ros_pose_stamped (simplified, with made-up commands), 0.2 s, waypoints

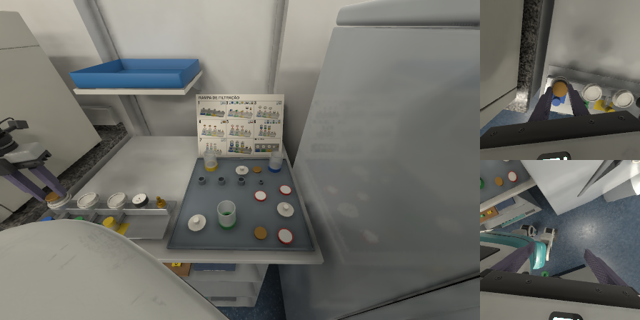R 161 -243 1179, 0 0 -100, 0 -100 0, 128. L 104 711 974, 0 0 -100, 78 -62 0, 38. Base. Head 31 40. Camera 142 44 1375, 65 40 -64, 52 -85 0
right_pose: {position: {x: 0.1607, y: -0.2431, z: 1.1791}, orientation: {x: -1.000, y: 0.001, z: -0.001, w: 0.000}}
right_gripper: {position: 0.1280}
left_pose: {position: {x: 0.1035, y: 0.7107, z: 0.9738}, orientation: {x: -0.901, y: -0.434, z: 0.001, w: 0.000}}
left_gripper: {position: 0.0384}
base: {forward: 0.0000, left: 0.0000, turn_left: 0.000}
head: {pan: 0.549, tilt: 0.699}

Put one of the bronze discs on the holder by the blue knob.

left_pose: {position: {x: 0.1035, y: 0.7107, z: 0.9667}, orientation: {x: -0.901, y: -0.434, z: 0.001, w: 0.000}}
left_gripper: {position: 0.0287}
